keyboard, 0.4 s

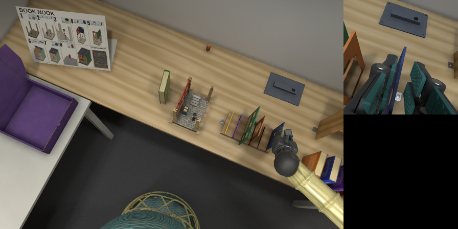R 466 1132 257, 28 73 62, 91 -1 -40, 21. Base. Camera 1332, 0 96 29, 100 0 0

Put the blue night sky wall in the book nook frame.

> d8 f19 w15 j1
